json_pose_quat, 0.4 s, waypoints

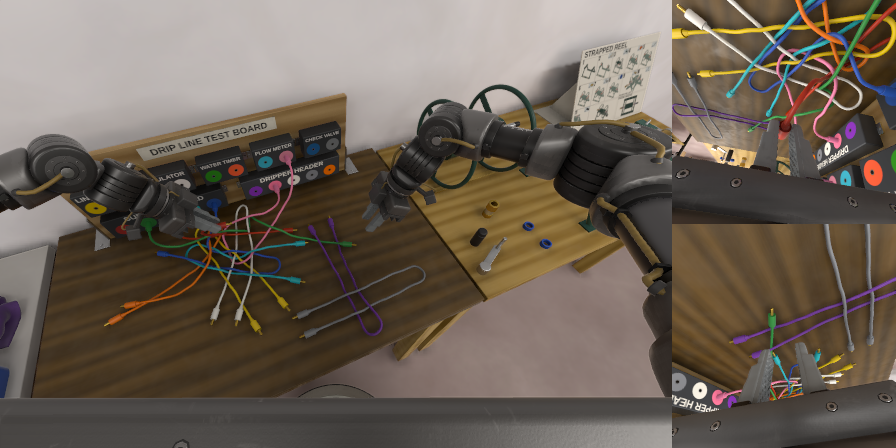R 552 -84 139, -8 41 -91, -98 -17 0, 28. L 520 288 170, 20 -48 -85, 93 38 0, 14. Base. Head 0 54. Camera 123 0 724, 58 0 -81, 0 -100 0
{"right": {"position": [0.552, -0.084, 0.139], "rotation": [0.138, -0.748, 0.628, 0.166], "gripper": 0.028}, "left": {"position": [0.520, 0.288, 0.170], "rotation": [0.225, 0.537, 0.799, -0.152], "gripper": 0.014}, "base": [0.000, 0.000, 0.000], "head": [-0.001, 0.948]}

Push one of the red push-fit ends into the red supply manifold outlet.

{"left": {"position": [0.479, 0.323, 0.167], "rotation": [0.256, 0.402, 0.872, -0.116], "gripper": 0.000}}
